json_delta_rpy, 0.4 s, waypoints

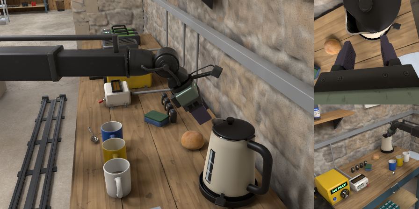R 853 -201 256, 54 -12 -83, -23 -97 0, 52. Base. Camera 579 -935 667, 17 88 -44, 98 -20 -2

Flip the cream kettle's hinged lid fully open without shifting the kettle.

{"arm": {"position": {"x": 0.0, "y": 1.0, "z": 0.1}, "rotation": {"roll": -0.1, "pitch": 0.0, "yaw": 0.0}}, "base": {"forward": -0.1, "left": -7.3, "turn_left": 0.0}}
